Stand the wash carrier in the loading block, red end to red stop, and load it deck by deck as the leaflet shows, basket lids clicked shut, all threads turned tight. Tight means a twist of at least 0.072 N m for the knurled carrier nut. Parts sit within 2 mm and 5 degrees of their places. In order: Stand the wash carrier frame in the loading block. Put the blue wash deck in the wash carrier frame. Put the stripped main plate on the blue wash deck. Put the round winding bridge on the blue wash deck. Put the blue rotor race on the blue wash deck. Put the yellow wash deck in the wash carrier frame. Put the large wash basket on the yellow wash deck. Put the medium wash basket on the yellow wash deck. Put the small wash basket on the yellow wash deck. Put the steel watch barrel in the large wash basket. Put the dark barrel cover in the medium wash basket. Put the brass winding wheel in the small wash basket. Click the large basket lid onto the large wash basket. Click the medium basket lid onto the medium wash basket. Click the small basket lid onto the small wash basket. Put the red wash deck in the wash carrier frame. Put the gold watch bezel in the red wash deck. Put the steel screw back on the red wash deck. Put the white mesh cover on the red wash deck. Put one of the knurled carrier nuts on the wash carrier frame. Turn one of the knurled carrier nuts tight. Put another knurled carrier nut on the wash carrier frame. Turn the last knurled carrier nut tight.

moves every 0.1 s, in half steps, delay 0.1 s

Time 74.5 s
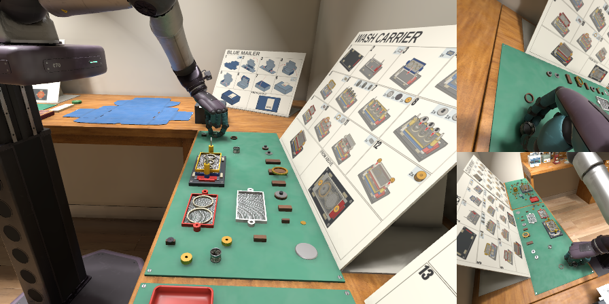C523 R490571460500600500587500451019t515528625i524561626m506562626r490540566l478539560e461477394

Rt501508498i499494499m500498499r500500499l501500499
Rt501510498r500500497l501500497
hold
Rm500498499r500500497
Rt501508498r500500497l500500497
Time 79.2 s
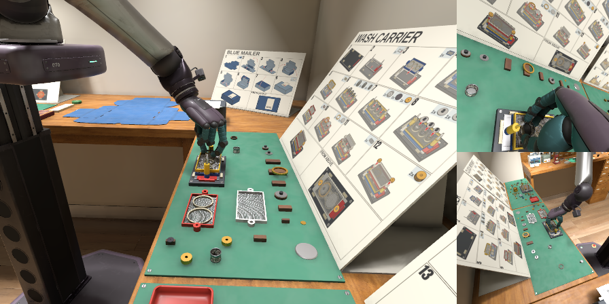C523 R489564403500600500588501452017t515528625i524560626m506561625r490542557l478541552e426463351

R497502500t501508498i499495499m500498499
Rt500503500i500498500m500499500
Rt500499500i500501500m500501500
Rt500496500i500503500m500503500
Rt500495500i500505500m500506500
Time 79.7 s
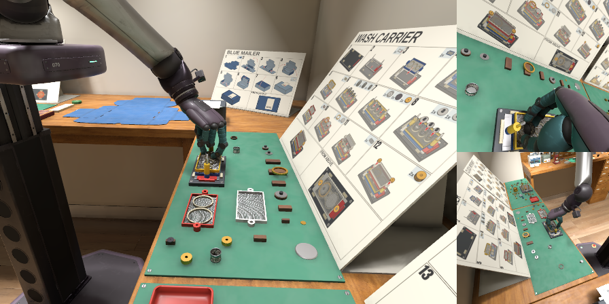C523 R489565403500600500588501452019t515527625i525561626m507562625r490542557l478541552e426463351

Rt500495500i499510499m500507500r500499504l500499503
Rt500499500i499506499m500505500
Rt500501500m500502500
Rt500502500r500500502l501500502
Rr500500502
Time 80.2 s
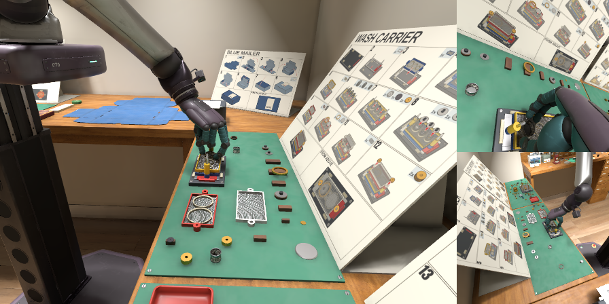C523 R489565403500600500588501452030t515524625i523568625m507569625r490541561l478540555e426463351

Rl501500502
Rr500500502
Rr500500502l500500502
hold
Ri501502500r500500502l500500502
R499490502t500499500r500499501
R499478502r500499501
